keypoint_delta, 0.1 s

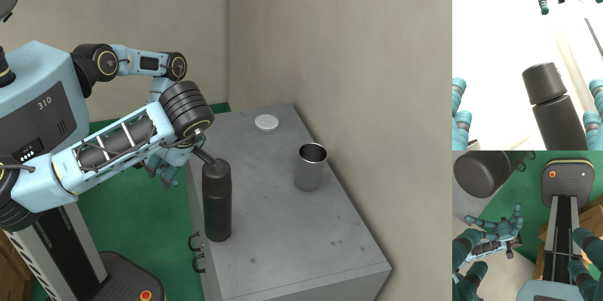R -106 549 545, -20 89 40, -56 23 -79, 86, tips 19 -52 131, 19 50 132, -19 50 132, -19 -50 132. L -120 704 707, 73 -45 -51, -38 35 -86, 112, tips 19 66 131, 19 -66 131, -19 -66 131, -19 66 131. Camera 913, 0 69 72, 100 0 0

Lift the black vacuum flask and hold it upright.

R488489535524539447541507420t500500499i500502499m500502499r500498499 L479524471523547506544612513r500500500
